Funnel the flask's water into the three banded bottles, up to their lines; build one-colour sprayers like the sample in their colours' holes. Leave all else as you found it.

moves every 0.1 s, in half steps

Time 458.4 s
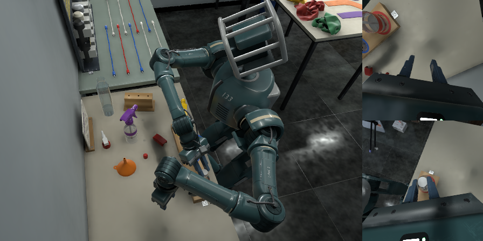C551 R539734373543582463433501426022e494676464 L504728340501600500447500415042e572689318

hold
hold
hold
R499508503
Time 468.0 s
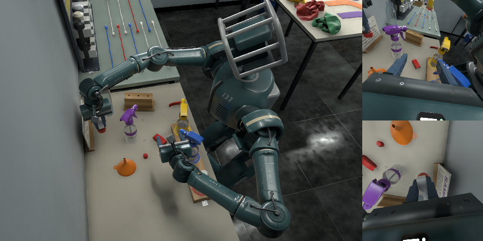C551 R432733423500600500410500456019e486682475 L503720404476537590597500526076e579697316

B499501500
B497505500
B494511500
B490518501
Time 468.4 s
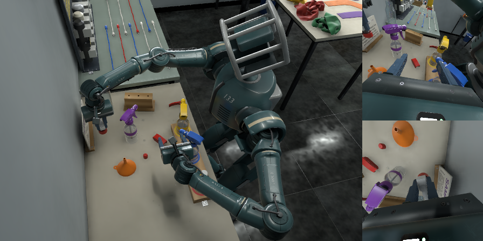C551 R433733421500600500410500456019e488682473 L504720403476537590597500525076e581697314

B488523501
B486527501
B484530501
B482533501
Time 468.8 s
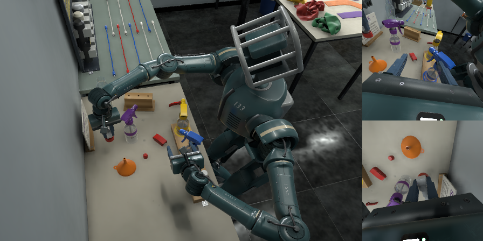C551 R443733410500600500411500455019e496682464 L515720392476537590597500526076e590697305

B481535501
B480536501
B480536501
B481536501
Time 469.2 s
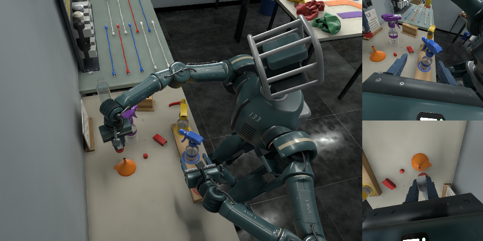C551 R456733397500600500411500455019e508682451 L527720379476537590597500526076e603697293

B482534501
B483531501
B485528501
B487524501
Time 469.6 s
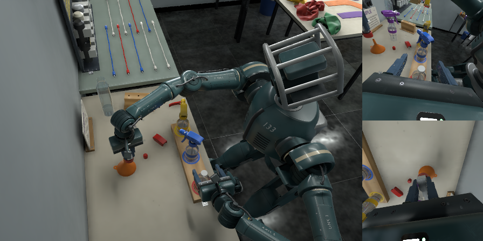C551 R465733387500600500411500455019e519682439 L537720369476537590596500526076e614697281

B490519500
B493514500
B496508500
hold
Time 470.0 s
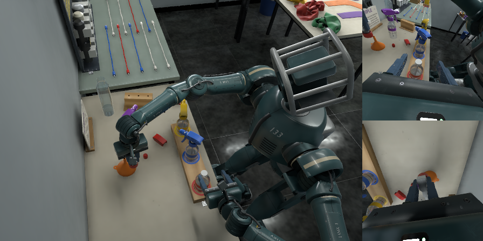C551 R470733381500600500411500455019e524682434 L542720363475537590596500526076e619697276

hold
hold
hold
hold
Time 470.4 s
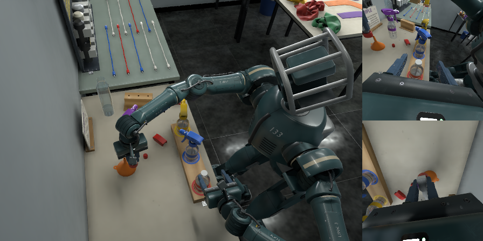C551 R470733381500600500411500455019e524682434 L541720363476537590596500526076e619697276

hold
hold
hold
hold
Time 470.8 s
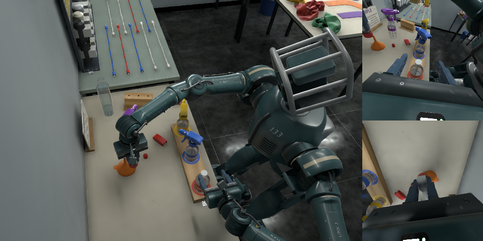C551 R470733381500600500411500455019e524682434 L541720363476537590596500526076e619697276

hold
hold
hold
hold
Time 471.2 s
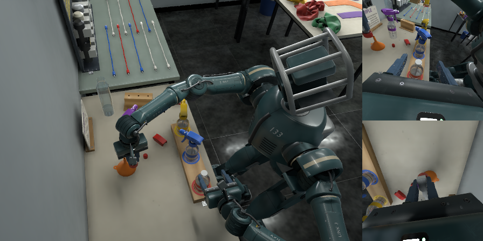C551 R470733381500600500411500455019e524682434 L541720363476537590596500526076e619697276

hold
hold
hold
hold
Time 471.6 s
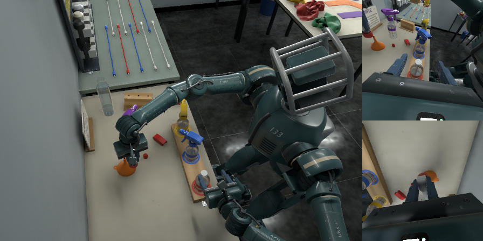C551 R470733381500600500411500455019e524682434 L541720363476537590596500526076e619697276

hold
hold
hold
hold
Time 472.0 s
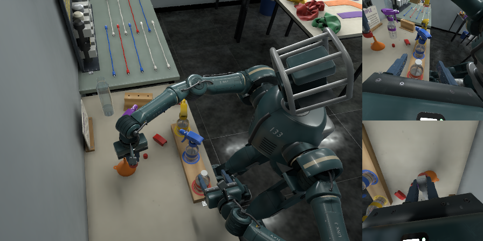C551 R470733381500600500411500455019e524682434 L541720363476537590596500526076e619697276

hold
R504496499500486500500 L500514500
R511490498500466500500 L499534498
R518480495500438500500 L501566497
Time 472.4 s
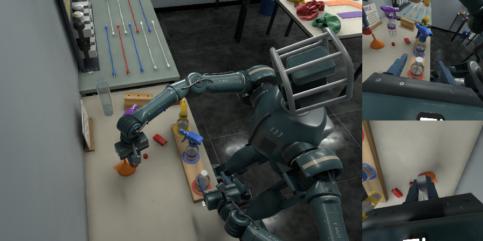C551 R471732381500600500417500445019e524681435 L541723363476537590596500526076e619698276

R524474493502414499500 L501590497
R530470494502398499500 L499602496
R532470493500392500500 L499600496
R533472492500390500500 L502576496
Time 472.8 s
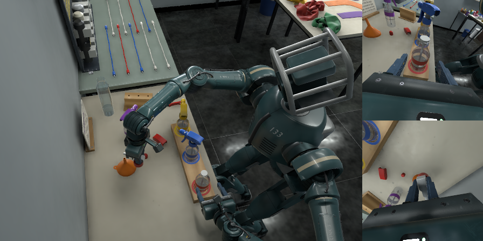C551 R477726380500600500473500404019e524676439 L541744363476537590597500526076e616704276

R533474492500390500500 L501548497
R536480493502392499500 L500522500
R539484493502392499500 L500506500
R542490491502390499500
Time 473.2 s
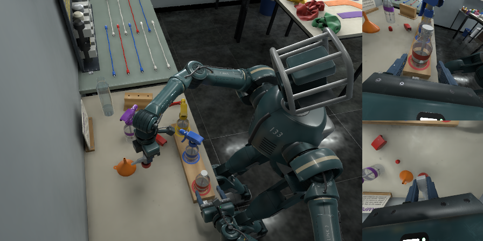C551 R486721378500600500560500420019e523674443 L541750362475537590596500526076e615707277

R541494489499390498500
R541498489499390498500 L500500500
R544500490500390500500
R545500492500390500500e498494508
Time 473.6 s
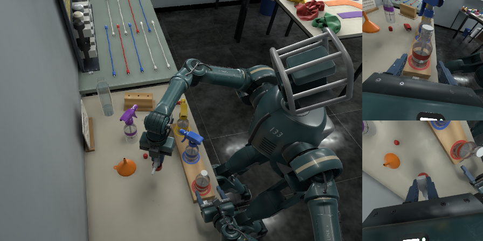C551 R495720376500600500599500489019e523674446 L541750362475537590596500526076e616706276

R545500492502390499500
R544500490502390499500
R544502490500390500500
R544500490500390500500
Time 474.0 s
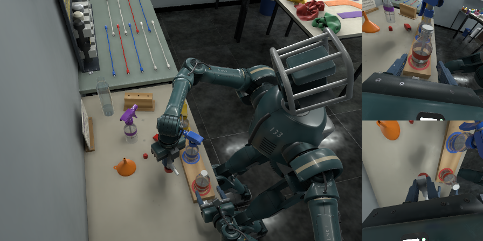C551 R505720374500600500576500565019e522674447 L541750362475537590596500526076e616707276

R544500490502392499500
R545502489502390499500
R545502489499390498500
R545500492499390498500
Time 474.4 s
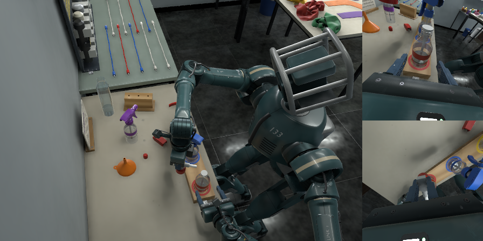C551 R515720372500600500506500600019e522676447 L541750362475537590596500526076e616707276

R543500493500392500500
R544500490502390499500
R545500489502390499500e502504489
R545500489500390500500
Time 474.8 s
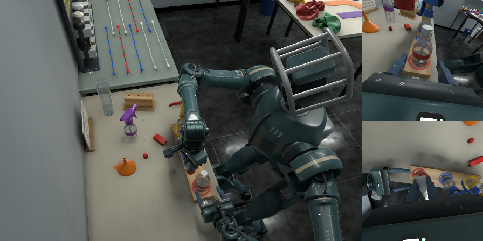C551 R524721370500600500431500573019e521678445 L541750362475537590596500526076e616707276

R544500490500392500500
R539500491500398500500
R536500493500410500500
R523500494500444500500
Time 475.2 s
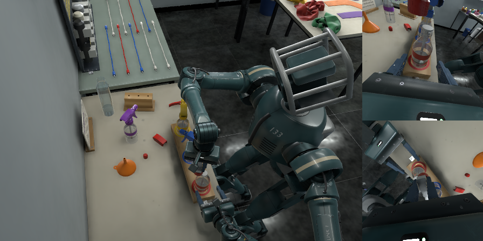C551 R532720369500600500401500511019e522680442 L541750362475537590596500526076e616707276

hold
R500500500
hold
R500500500500500500500
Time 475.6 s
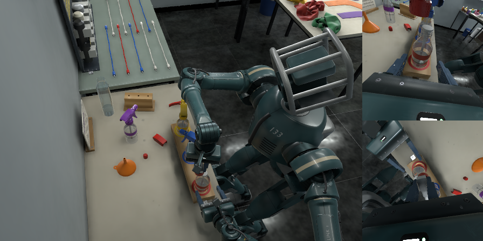C551 R533720369500600500400500508019e522680442 L541750362475537590596500526076e616707276

hold
hold
hold
hold
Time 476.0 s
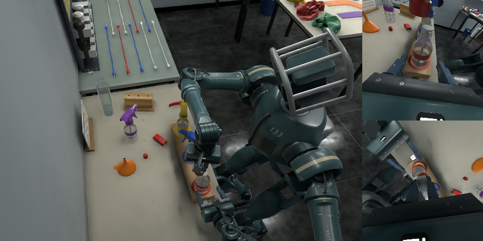C551 R533721368500600500400500508019e522680442 L541750362475537590596500526076e616707276

L498500501
hold
hold
hold
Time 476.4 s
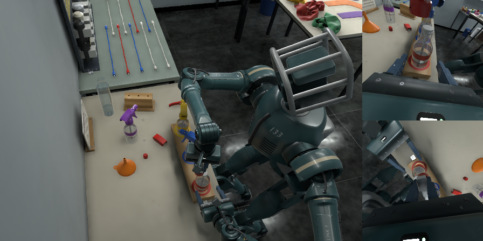C551 R533721368500600500400500508019e522680442 L541750362475537589596500526076e615707277

hold
hold
hold
hold
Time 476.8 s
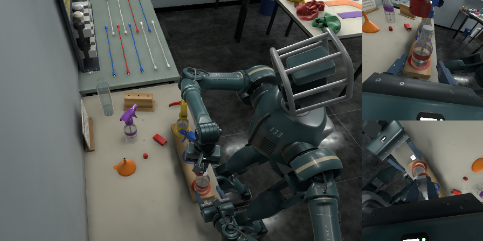C551 R533721368500600500400500508019e522680442 L541750362475537590596500526076e615707277

hold
hold
hold
hold
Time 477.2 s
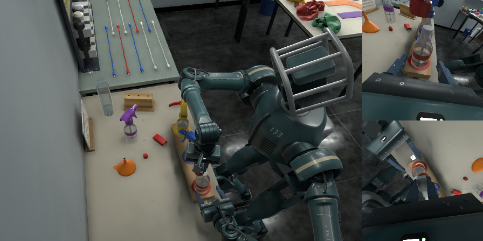C551 R533721368500600500400500508019e522680442 L541750362475537590596500526076e615707277

hold
hold
L494502513
L489504527
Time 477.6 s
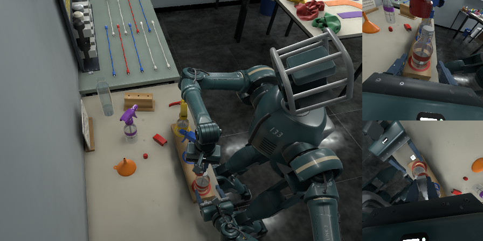C551 R533720368500600500400500508019e522680442 L541750363475537589596500526076e614707277

L485508539
L486512543
L488514544
L489516538
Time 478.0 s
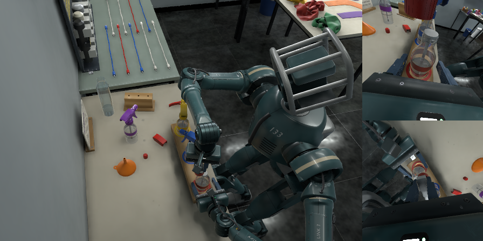C551 R533721368500600500400500508019e522680442 L537753373476537590597500526076e606709278

L492512527
L494506516
L498502508
hold
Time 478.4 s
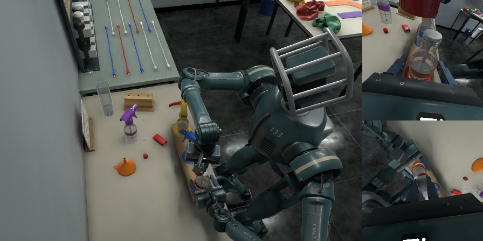C551 R533721368500600500400500508019e522680442 L536754376475537589596500526076e602710280

hold
hold
hold
L500500500500500500475
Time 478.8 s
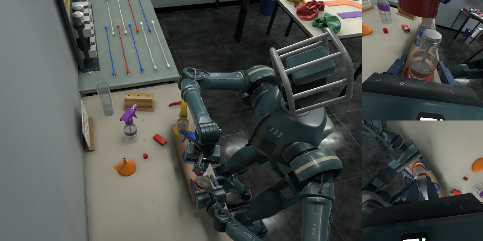C551 R533721368500600500400500508019e522680442 L536754376476537589596500526076e602710280

hold
hold
hold
hold
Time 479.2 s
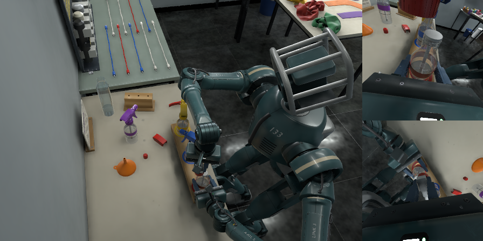C551 R533721368500600500400500508019e522680442 L536754376475537589596500526056e602710280

hold
hold
L500500500500500500494
hold
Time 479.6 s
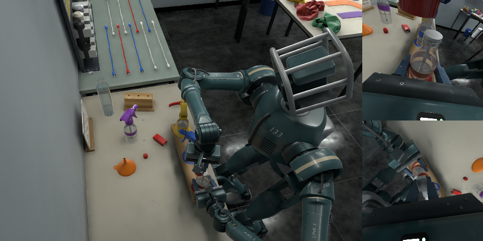C551 R533721368500600500400500508019e522680442 L536754376475537589596500526056e602710280

hold
hold
hold
hold
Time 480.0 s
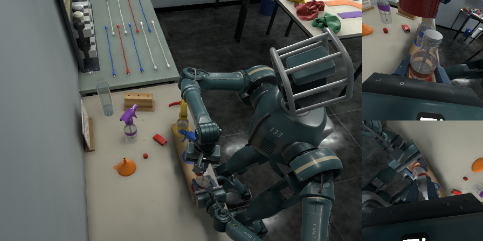C551 R533721368500600500400500508019e522680442 L536754376476537589596500526056e602710280

hold
hold
hold
hold
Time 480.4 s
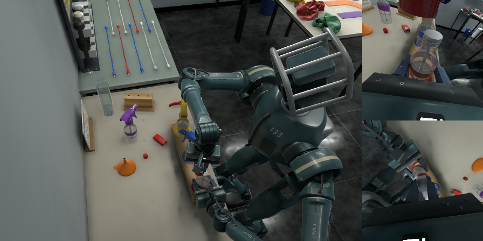C551 R533721368500600500400500508019e522680442 L536754376475537589596500526056e602710280

hold
hold
R506502501
R512504504
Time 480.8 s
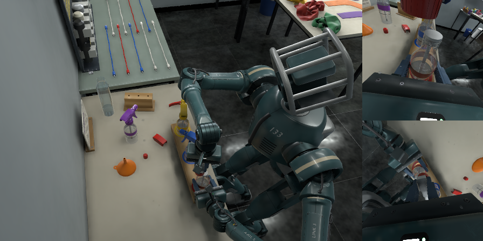C551 R533721369500600500400500508019e522680442 L536754376476537589596500526056e602710280

R522508507
R526510509
R522516507
R512522504
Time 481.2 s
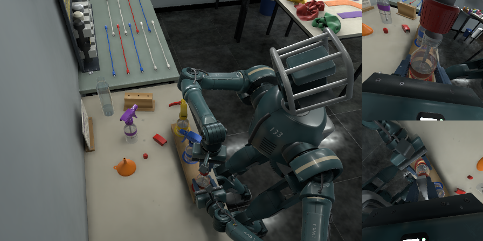C551 R538724370500600500400500508019e521681443 L536754376475537589596500526056e602710280

R506524501
R501524502
R500518500
R499512498
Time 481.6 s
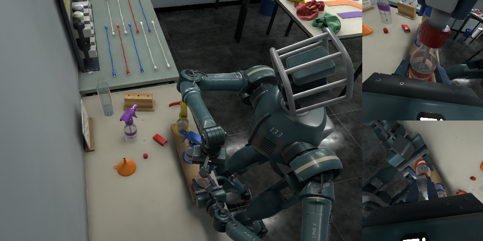C551 R538728371500600500400500508019e520684443 L536754376475537589596500526056e602710280

hold
hold
hold
hold
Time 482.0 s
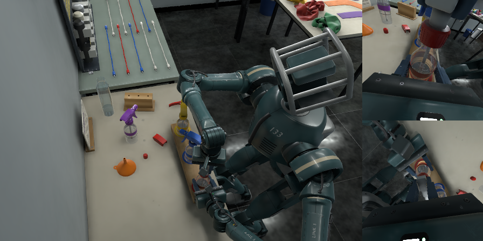C551 R538728370500600500400500508019e520684443 L536754376475537590596500526056e602710280

R498504501497538499500
R496504501497576499500e501486509
R494504502498598501500 Le497492499
R496504501498606501500
